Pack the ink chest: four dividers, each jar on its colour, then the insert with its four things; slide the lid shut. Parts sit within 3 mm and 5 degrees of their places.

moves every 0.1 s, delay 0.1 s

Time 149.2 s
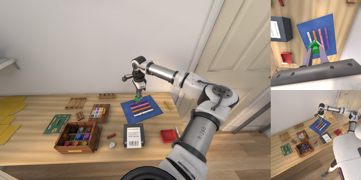C541 R499621372500600500470500596023e564561311

R441500467500515500500
R441500467500515500500
R442500467500515501500
R442500466500515501500
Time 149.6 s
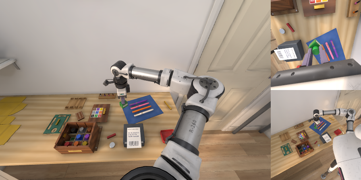C541 R475621359500600500491500600023e554558318

R442499466500515501500
R441499467500514500500
R442500467500514500500
R442500467500515500500
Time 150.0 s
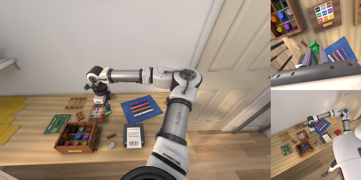C541 R453621347500600500509500600023e542555324

R442500466500515501500
R442499467500515501500
R443499467500514501500
R444500468500514501500
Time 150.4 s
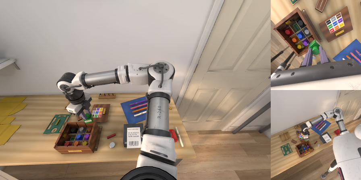C541 R427621332500600500531500595023e515551331

R448502470500513501500
R457504475500511500500
R468507481500508500500
R480510489500505501500
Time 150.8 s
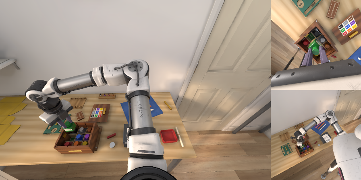C541 R409623321501600500546500589023e496551331

R489510494500503501500
R496507498
hold
R500500500
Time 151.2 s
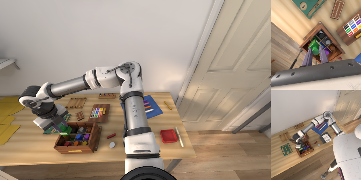C541 R406626320500600500549500587023e493553331

hold
R500501500
R500506499
R500513499
R500522499
R500529500
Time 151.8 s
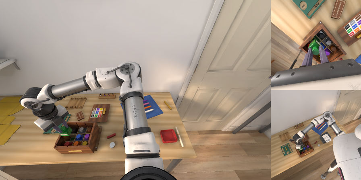C541 R406628319500600500548500588023e493554332

R500531500
R500529500
R500524499
R500521500
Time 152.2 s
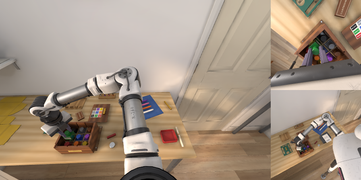C541 R406640319500600500548500588023e491560333

R500520500
R500519500
R500514500
R500508500
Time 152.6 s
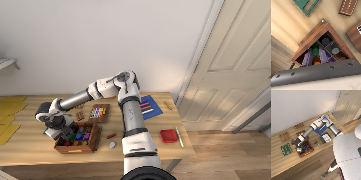C541 R405649319500600500548500587023e490564334

R500503500
hold
hold
R500500500
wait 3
R500500500500500500510
R500500500500500500503
hold
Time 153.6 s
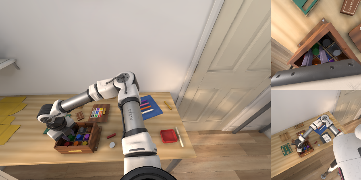C541 R405651319500600500548500587023e490565334

hold
hold
hold
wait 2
R500494500
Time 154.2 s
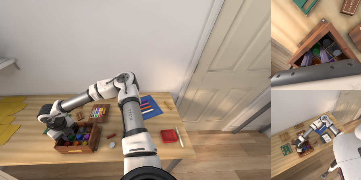C541 R405651319500600500548500587026e490565334

R500487500
R500474500
R499464500500501500500
R495463503500504500500
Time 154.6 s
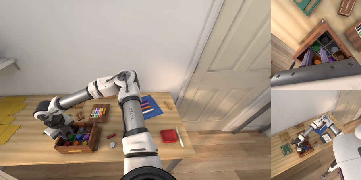C541 R405641319500600500549500587026e491560333

R489470508500508500504
R478479516500515500500
R467486524500523500500
R460494529500529500500
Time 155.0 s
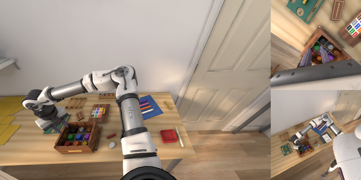C541 R399632324500600500562500579030e488557332

R457498531500532500500
R456500532500533500500
R455501532500532501500
R457505530501530501500
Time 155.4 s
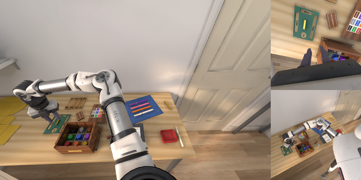C541 R379631338500600499592500539030e467561326

R461509528501528500500
R471516521501522500500
R480522515501515500500
R487526510501509501500
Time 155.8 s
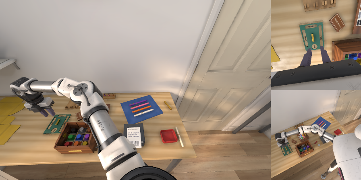C541 R368635347501600499599500510030e454567320

R492527506501506501500
R496523503
R498517502500501500500
R499510501
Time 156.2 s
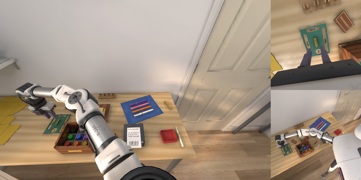C541 R365646349500600500600500503030e448575316

hold
hold
hold
R501505500
R501511501
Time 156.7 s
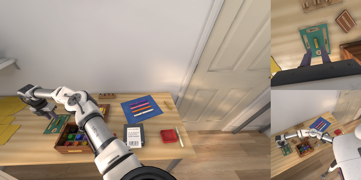C541 R365647349500600500600500503030e447576316

R501519502
R501524502
R501525502
R501521501
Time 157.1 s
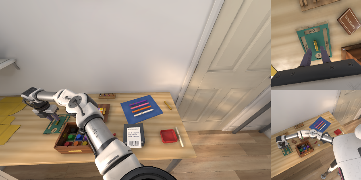C541 R365655350500600500600500503030e447581316

R500515500
R500510500
hold
hold
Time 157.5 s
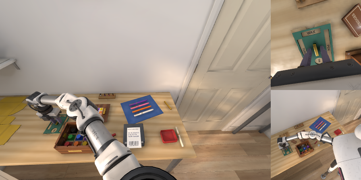C541 R365661350500600499600500503030e446584315

hold
R500500500500500500470
hold
hold
hold
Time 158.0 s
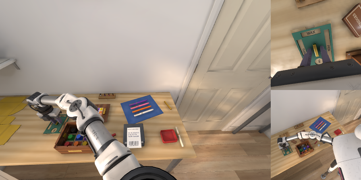C541 R365661350500600500600500503018e446584315

hold
hold
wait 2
R500494500
R500485500
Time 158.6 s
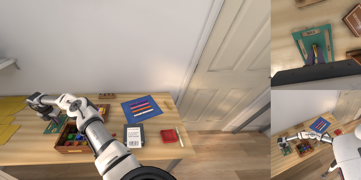C541 R365660350500600499600500503009e446583315

R500471500
R501459500
R502448499500498500500
R505444497500495500500
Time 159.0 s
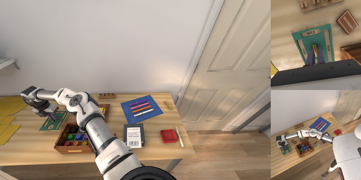C541 R366648350500600500600500503009e448578317

R512452493500490500500
R519464489500484500500
R527479485499478500500
R532489482499473499500
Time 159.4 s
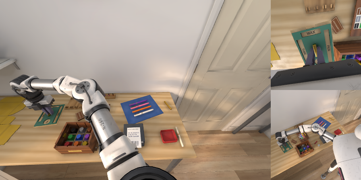C541 R373629346499600500597501525009e459563323

R535497480500470499500
R536500479500468500500
R537501479499468500500
R537500479499469499500
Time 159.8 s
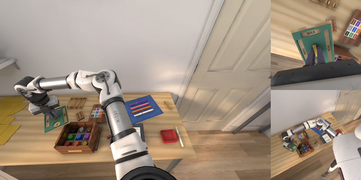C541 R387628337499600500577500564009e476559329

R536501479500469499500
R536501479500468499500
R536501479499468499500
R536500479499469500500
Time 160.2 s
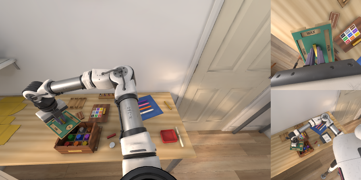C541 R402628329500600500542500591009e490557332

R535502480500470500500
R532504482500472500500
R525508485500478499500
R518512490499485499500
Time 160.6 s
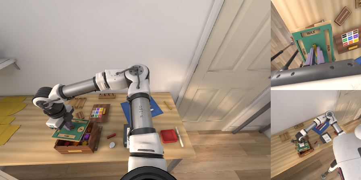C541 R415630321499600501505499600009e502557333

R510514495499492499500
R504512498
R500507499500499500500
hold
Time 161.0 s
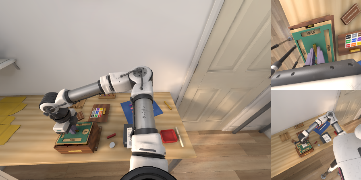C541 R417635320500600500497500600009e504559334

R500500500
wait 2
R500501501
R500503501500501501500
R500505501
